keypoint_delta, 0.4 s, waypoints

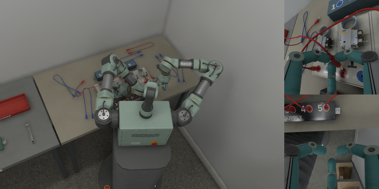R 288 1354 1030, 0 100 0, 100 0 -5, 24, tips 0 -20 132, 17 10 133, -17 10 132. L -39 1473 1065, -75 56 36, 54 19 82, 11, tips 0 15 132, 10 -5 131, -12 -6 132. Base. Camera 1540, 9 81 57, 99 -11 0

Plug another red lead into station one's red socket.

R500500500496500500505500500t500500500i501500500m500500500 L498500500494498492505502509t500494496i494503496m507504495 B500500500
